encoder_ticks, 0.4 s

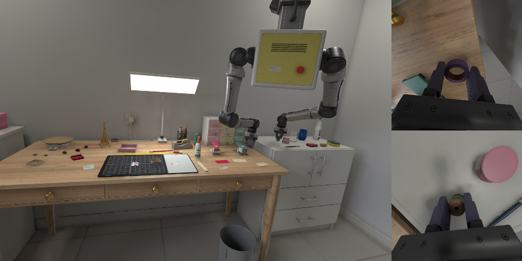R joints 44 22 -77 72 31 -59 58, 565 -124 865, 37 1 -93, 3 -100 0, 27. L joints 8 7 -34 83 9 -86 32, 394 103 804, 0 2 -100, 0 -100 -2, 40. Torso joints 542. Base. Camera -1164 146 1221, 94 25 -22, 27 -96 7
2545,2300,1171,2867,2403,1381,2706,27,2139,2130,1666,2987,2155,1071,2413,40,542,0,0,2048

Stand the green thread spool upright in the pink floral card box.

2563,2426,1188,3111,2425,1259,2751,22,2110,2175,1696,3194,2187,913,2419,36,543,0,0,2048
